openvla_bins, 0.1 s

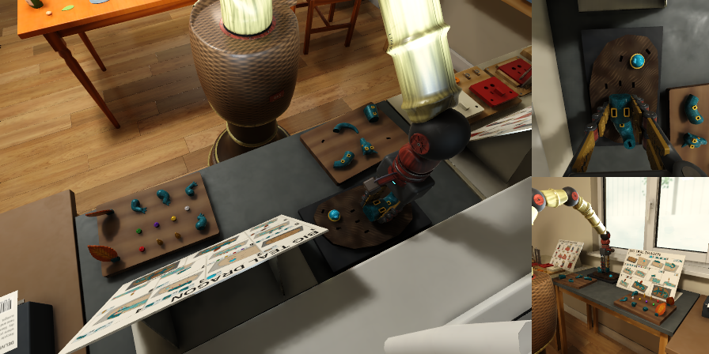R 271 75 670, 1 51 86, -42 -78 47, 40. Camera 694, -2 -51 -86

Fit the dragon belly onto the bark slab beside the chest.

130 128 129 130 129 127 60
